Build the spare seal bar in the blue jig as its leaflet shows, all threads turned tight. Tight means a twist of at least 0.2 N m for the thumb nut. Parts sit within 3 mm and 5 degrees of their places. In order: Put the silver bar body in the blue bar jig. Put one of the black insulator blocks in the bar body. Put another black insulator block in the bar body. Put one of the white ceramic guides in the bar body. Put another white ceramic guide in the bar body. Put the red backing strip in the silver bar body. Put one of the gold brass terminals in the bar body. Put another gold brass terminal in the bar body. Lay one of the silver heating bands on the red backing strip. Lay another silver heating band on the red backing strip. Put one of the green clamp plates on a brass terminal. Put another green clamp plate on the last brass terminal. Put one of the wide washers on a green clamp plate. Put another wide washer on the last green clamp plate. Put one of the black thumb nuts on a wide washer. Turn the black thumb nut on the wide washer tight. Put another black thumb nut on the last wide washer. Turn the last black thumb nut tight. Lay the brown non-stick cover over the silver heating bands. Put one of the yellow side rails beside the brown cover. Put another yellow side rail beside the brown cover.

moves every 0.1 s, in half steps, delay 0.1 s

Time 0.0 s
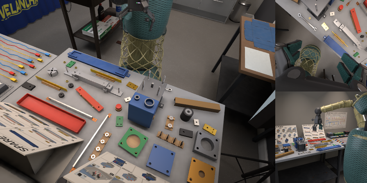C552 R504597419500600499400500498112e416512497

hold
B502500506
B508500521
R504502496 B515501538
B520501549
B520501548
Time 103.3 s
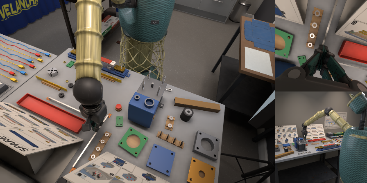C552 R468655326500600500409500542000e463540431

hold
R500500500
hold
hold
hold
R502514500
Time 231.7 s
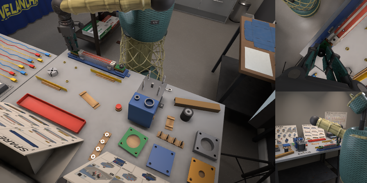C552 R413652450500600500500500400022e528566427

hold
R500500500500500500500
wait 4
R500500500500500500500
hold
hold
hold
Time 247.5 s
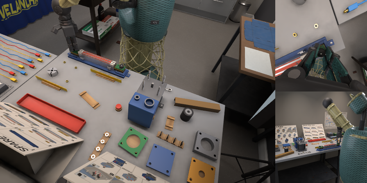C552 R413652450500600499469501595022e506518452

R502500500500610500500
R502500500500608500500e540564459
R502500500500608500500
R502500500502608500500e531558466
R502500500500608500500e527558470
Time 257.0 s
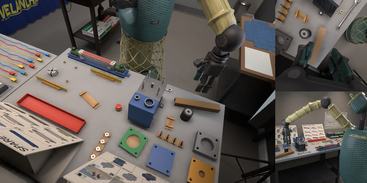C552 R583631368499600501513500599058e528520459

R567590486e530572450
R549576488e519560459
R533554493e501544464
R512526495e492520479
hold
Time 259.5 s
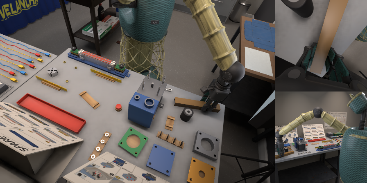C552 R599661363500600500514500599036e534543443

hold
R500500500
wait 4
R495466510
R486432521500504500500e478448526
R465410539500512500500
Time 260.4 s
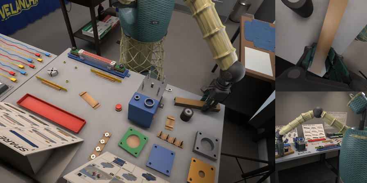C552 R599659363500600500514500599036e534541444

R443414553500520500500
R421434562502524500500
R404458568502526500500e445418560
R394478567502524500500e441428553
R390490565502518502500e442438547
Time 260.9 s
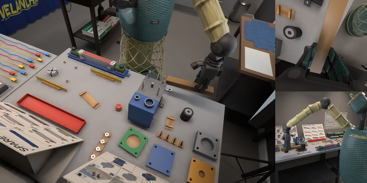C552 R582640378501600499532501595036e522517459

R386498561502510502500
R385504559
R383504556
R383504556e427464532
R383504554e423468532
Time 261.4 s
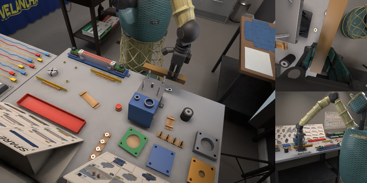C552 R551640394501600499540500592036e505503471

R381504550e427472534
R381502550e427474534
R382500548e427476536
R380498546e428478540
R380496546e426480542
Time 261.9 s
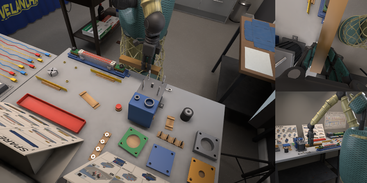C552 R519641408501600499540500592036e483494481

R378494546e426482544
R378494542e428486546
R378494540e428490548
R378496540e430494548
R382502538e434498543
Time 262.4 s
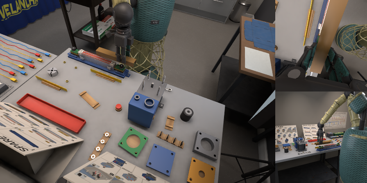C552 R490640419501600499540500592036e461490494

R391510535e459498531
R415526527e483502507
R446534518
R473526510
hold
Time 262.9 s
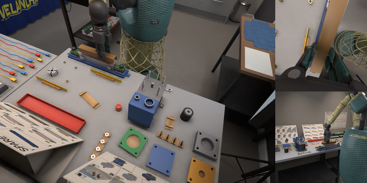C552 R462644428501600500540500592036e448491499

hold
R500498500
hold
R500504502
R501506506
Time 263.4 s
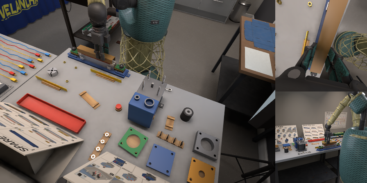C552 R460646429500600500540500592036e449491499

R504506504
R502506502
R500506500
R500506500
R502508500
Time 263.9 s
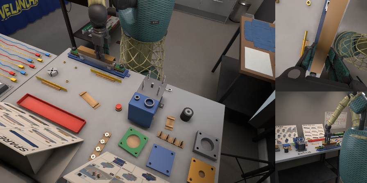C552 R460647429500600500540500592036e450491497

R502512500
R500514500
R500514500
R500514500
R500514500
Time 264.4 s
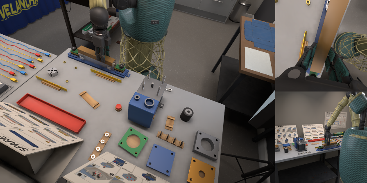C552 R461650429498600501540500592036e453492494

R500514500
R500512500
R500512500
R500500500500500500500
R500500500500500498500
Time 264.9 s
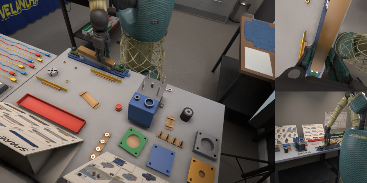C552 R461652429499600501540500592036e453492491

hold
hold
hold
hold
R500494500498500498500
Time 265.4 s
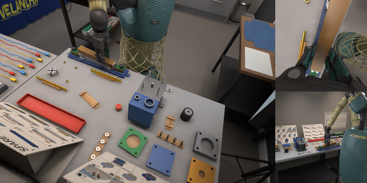C552 R460652429499600501540500592036e452493492

R500490502
R500492502
R502496500
hold
hold
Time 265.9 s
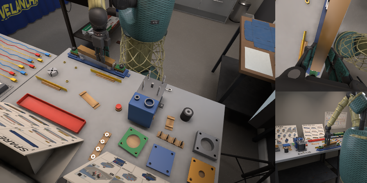C552 R460651429500600500540500592036e451492494

hold
hold
hold
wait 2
R500494502495500490500
R498488504492500481500
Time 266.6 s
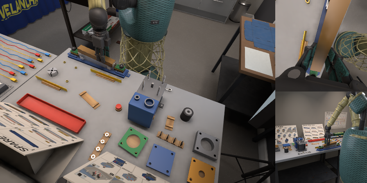C552 R460651429500600500540500592036e451492494

R494490503493500485500
hold
R504500498
hold
hold
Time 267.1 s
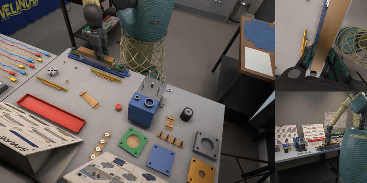C552 R460649429509599496540500592036e439494499

R500500502
R506500501
R506502501
R502508502
R500510502
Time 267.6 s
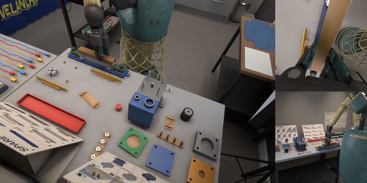C552 R461649430509599495540501592036e440493499

R500510502
R502510502
R502512502
R502512502
R502510502
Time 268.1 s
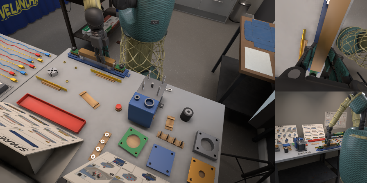C552 R460653430509599495540501592036e440494496

R500498502
hold
hold
hold
hold
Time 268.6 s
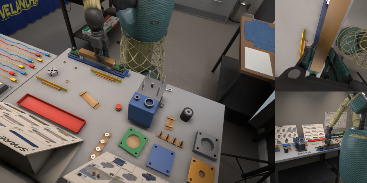C552 R460653430509599496540500592036e440494496

hold
R502494502
R502490502
hold
R502496502
R502498502502500500500
hold
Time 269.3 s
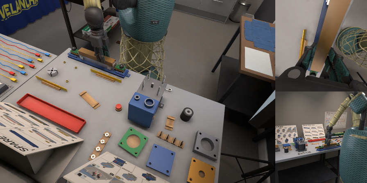C552 R460651430509599495540501592036e441494497

hold
R500498500
hold
R500502500
R500508500
R500512500
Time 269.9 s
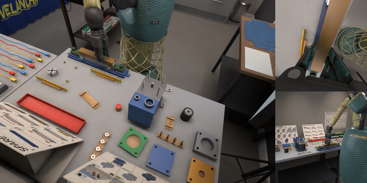C552 R460652430509600496540500592036e440494497

R500510500
R500498500
hold
hold
hold
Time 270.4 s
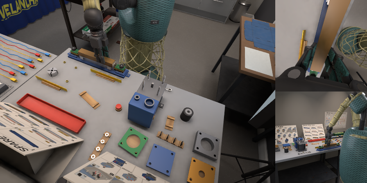C552 R460653430509599496540500592036e440494496

hold
hold
R502500500
R502500502
R502502502
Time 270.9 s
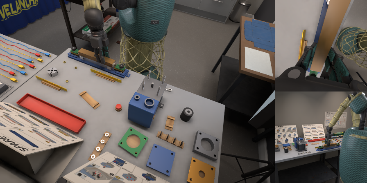C552 R460653430509600496540500592036e441494495

hold
hold
hold
R500500500
hold
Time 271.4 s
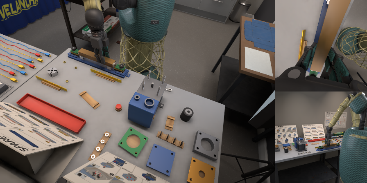C552 R460653430509600496540500592036e442494495

R500500498
R500502500
R502502502
hold
R502500500
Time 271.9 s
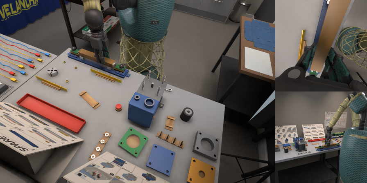C552 R460654430509600496540500592036e441495495

R502502500
hold
R500502502
hold
hold
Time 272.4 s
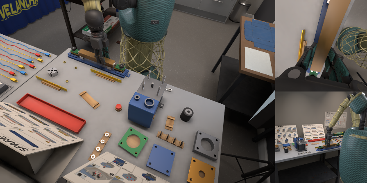C552 R460654430509600496540500592036e441495494

hold
R502498500500500500513
hold
hold
R500500500
R500492500
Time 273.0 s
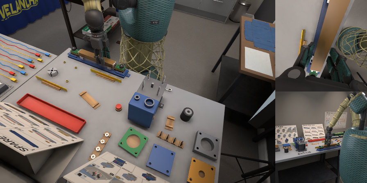C552 R460654430509599496540500592049e441495494

R500474500
R507460491
R518454473502500502500
R530464448503500506477e537494485
R545482423505500510500e563504445
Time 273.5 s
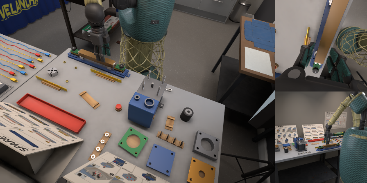C552 R463645426508600497540500592049e443492499

R549504414505498512500e575514420
R549526418503498508500e566524411
R540540435502500504500e547530418
R524546458e528530434
R514538477e512522457
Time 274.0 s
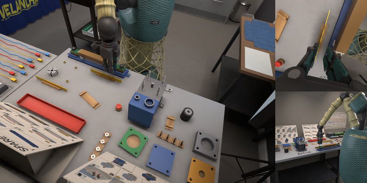C552 R474650406500600501540499592026e460497479

R507518493
hold
hold
hold
R498516498
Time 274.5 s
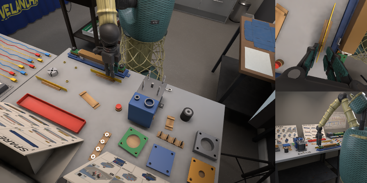C552 R475654404500600500540500592026e461500474

R498528498
R500532500
R500524500
R500512502
hold
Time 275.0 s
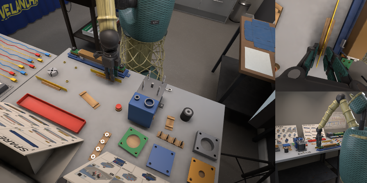C552 R475660403500600500540500592026e462503469

hold
R500500500500500500474
hold
hold
R502498500
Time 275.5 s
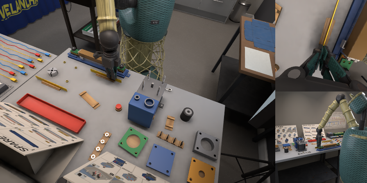C552 R475661403500600500540500592002e462503468

hold
hold
hold
R500488500
R500474502
R493454513e487476541
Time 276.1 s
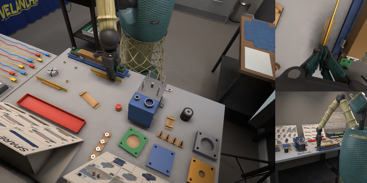C552 R475659403500600500540500592002e462502469

R482438525e477468562
R466432543e469464580
R453438560e464464589
R444458570e463470583
R442480567502502502500e466480567
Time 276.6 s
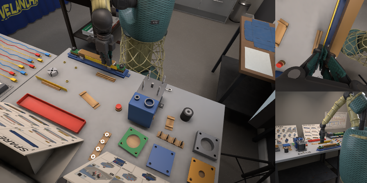C552 R467643414501600499540500592002e455494487

R453504554e477492540
R467518539e487498513
R484516521e496500500
Re502500496
hold
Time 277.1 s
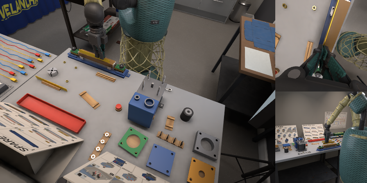C552 R457645425500600500540500592002e449491497

hold
R500502498
R498506496
R500508496
R500508498
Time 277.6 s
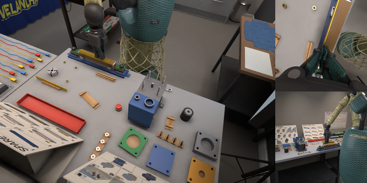C552 R457645425500600500540500592002e449491496

R500506500
R500504502
R502506502
R502508502
R502510502
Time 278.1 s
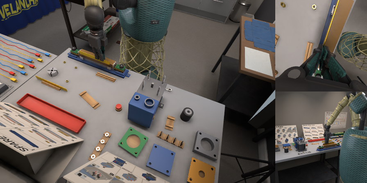C552 R457647425500600500540500592002e450492494

R502512502
R502510502
R502510502
R500508502
R500504500
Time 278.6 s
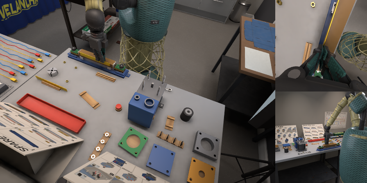C552 R458650425500600500540500592002e450493492

hold
hold
R500500500500500500510
R500500500500500500503
R502498502
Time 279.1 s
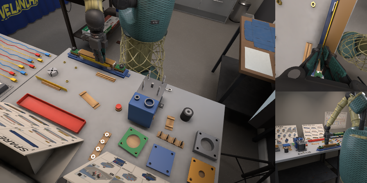C552 R457651425500600500540500592008e450493491

R502490502
R489474491500500500518
R464456471
R438458451e452508516
R417472433e442520495
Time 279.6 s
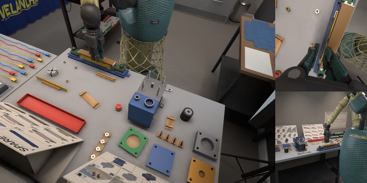C552 R452644421500600500540500592026e448492495

R406488424e442530475
R404498422e445534461
R406508422e446540453
R406516420e448546449
R408526422e452550446
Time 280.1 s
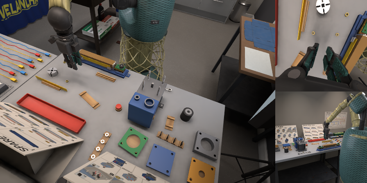C552 R427642400501600501540499592026e431501488

R412536426e455554444
R429544440e462552447
R450548456e472544453
R472536476e485530469
R491516491
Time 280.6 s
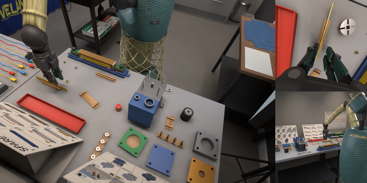C552 R407653384501600501540499591026e419515474

hold
hold
R504500500
hold
hold
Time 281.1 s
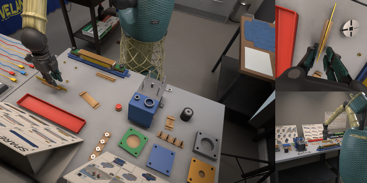C552 R407654384500600500540500592026e418517473

hold
R504500500
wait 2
R500498500
R500500500
R500512500
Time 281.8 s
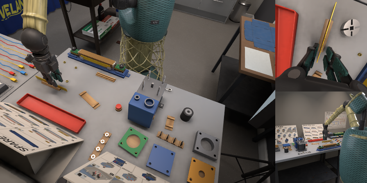C552 R407654383500600500540500592026e418517472

R500526502500498500500
R500528502
R500522500
R502512500
hold
